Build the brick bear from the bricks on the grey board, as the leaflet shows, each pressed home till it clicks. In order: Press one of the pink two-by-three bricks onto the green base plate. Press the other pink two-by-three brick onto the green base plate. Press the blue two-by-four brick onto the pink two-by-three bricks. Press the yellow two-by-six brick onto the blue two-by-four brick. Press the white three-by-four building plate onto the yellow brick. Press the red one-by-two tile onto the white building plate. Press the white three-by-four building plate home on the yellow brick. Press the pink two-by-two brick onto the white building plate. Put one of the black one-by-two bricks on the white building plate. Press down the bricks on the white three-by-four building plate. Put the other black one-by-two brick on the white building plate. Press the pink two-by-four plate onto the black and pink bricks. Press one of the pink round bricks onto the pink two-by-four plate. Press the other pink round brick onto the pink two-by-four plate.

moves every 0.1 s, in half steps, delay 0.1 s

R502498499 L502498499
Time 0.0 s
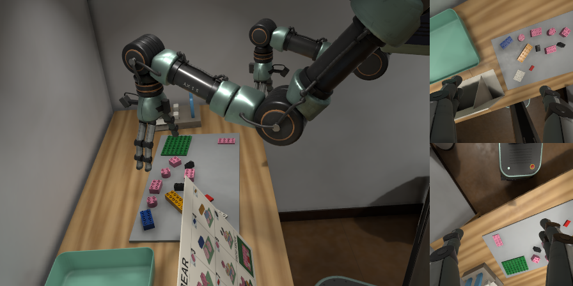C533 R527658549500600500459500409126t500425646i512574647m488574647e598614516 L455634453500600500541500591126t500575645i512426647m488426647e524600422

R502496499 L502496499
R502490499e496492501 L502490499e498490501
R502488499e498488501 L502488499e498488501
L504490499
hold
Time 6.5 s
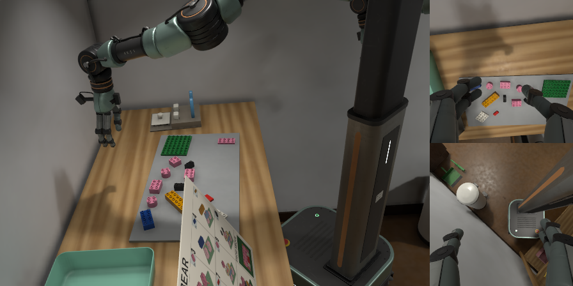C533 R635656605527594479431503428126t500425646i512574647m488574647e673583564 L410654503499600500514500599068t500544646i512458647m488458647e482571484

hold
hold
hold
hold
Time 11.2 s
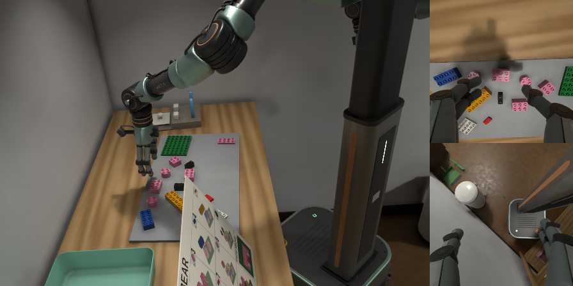C533 R633663606527594479431503428126t500425646i512574647m488574647e672590564 L435687506500600500514500599068t500544646i512458647m488458647e495586477

R502548500e498544500 L501546502e501550504
R502536500e502540500 L500534502e499536498
R502518500e502528499 L502516500e496518493
hold
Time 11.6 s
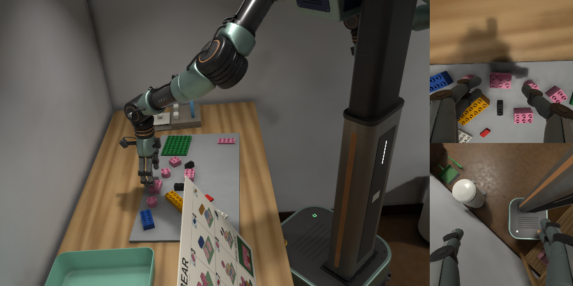C533 R633671606527594479431503428126t500425646i512574647m488574647e672598564 L435695506500600500514500599068t500544646i512458647m488458647e495594476

hold
hold
hold
L504510501t500499500i500502500m500502500
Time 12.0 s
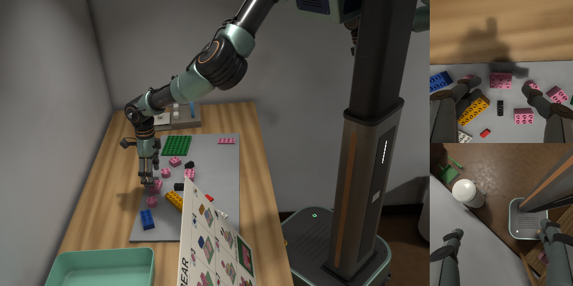C533 R633671606527594479431503428126t500425646i512574647m488574647e672598564 L435694506500600500514500599068t500544646i512458647m488458647e495593476

L506520500498500500500t500495500i500505500m500505500
L507532498
L504534501t500495500i500505500m500505500
L504532501i500502500m500502500
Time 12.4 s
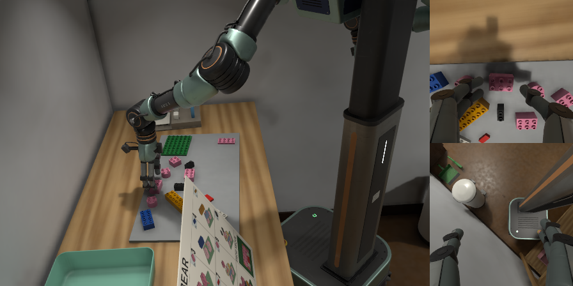C533 R633671606527594479431503428126t500425646i512574647m488574647e673598564 L435701506500600500514500599059t500539646i512463647m488463647e497599480

L501520502t500491499i500507499m500507499
L502510500t500497499i500503499m500503499
L500502500t500500499i500499500m500499500
Lt500503500i500497500m500497500
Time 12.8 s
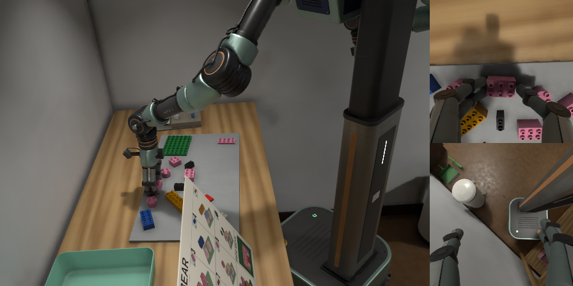C533 R633671606527594479431503428126t500425646i512574647m488574647e673598564 L435704506500600500514500599051t500535645i512467646m488467646e497602482

hold
Lt500496501i500504500m500504500
hold
L502498500t500495500
Lt500495500i500505500m500505500
